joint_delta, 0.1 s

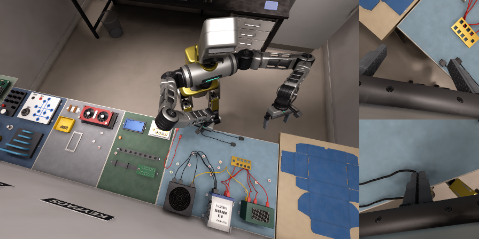R joints 118 18 -131 131 87 -60 145, 308 -111 883, 12 -15 -98, -64 -76 4, 2. L joints 100 65 -79 123 82 -90 57, 438 250 1065, 44 0 -90, 0 -100 0, 110. Torso joints 393. Base. Camera 569 -290 1935, -34 6 -94, 30 95 -5

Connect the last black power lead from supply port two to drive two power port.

R458528505520432477534498 L501500500500501500500500 B500500500
